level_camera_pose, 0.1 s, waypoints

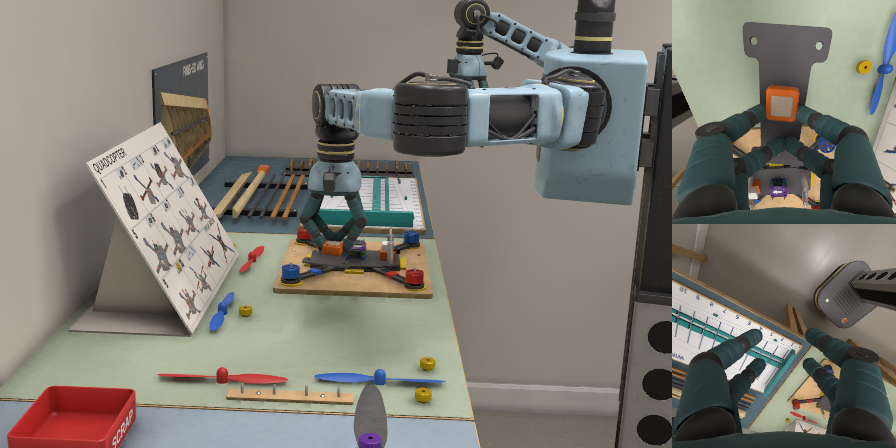R 299 254 1959, 0 100 0, 45 0 -89, 42, tips 19 -29 131, 19 29 131, -19 29 131, -19 -29 131. L 5 388 1365, 0 100 -1, -99 0 13, 24, tips 18 18 129, 19 -23 131, -19 -5 125, -19 7 126. Base. Camera 509, 1 26 97, 100 -2 0
R575564740500600500545500411042t500500500i500500500m500500500r500500500 L501597591500600499401500513024t500500500i500500500m500500500r500500500 B500500500

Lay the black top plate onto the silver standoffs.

Rt500499501 L508598612500600499423501563009t500488495i500525490m500504498r500492496
